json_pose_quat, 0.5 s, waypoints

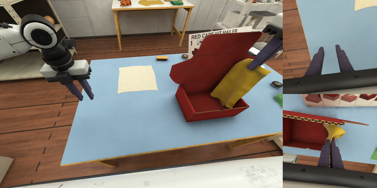R 435 -477 240, 0 0 -100, 3 -100 0, 3. L 438 207 127, 0 0 -100, 4 -100 0, 35. Base. Head -6 52. Camera 145 -7 488, 62 -6 -78, -10 -100 0
{"right": {"position": [0.435, -0.477, 0.240], "rotation": [0.001, 1.000, 0.017, 0.000], "gripper": 0.003}, "left": {"position": [0.438, 0.207, 0.127], "rotation": [0.001, -1.000, -0.019, -0.001], "gripper": 0.035}, "base": [0.000, 0.000, 0.000], "head": [-0.099, 0.902]}

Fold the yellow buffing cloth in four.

{"right": {"position": [0.434, -0.456, 0.209], "rotation": [0.001, 1.000, 0.017, 0.001], "gripper": 0.002}, "left": {"rotation": [0.002, -1.000, -0.019, -0.001]}}
